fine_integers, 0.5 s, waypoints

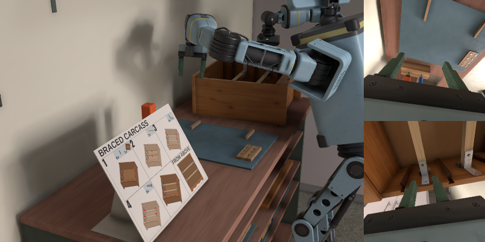R 473 -352 219, 1 -5 -100, 98 19 0, 34. L 543 284 274, -2 18 -98, -99 -15 -1, 84. Base. Camera -406 1765 750, 52 -77 -36, -83 -55 -2
47333,-35195,21928,19802,23901,-498,3432,54338,28429,27361,-22816,19605,2005,8416,0,0,0

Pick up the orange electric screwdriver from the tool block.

47322,-35220,21938,19801,23898,-508,3432,54651,46702,27464,-22282,19196,3078,8416,0,10,0
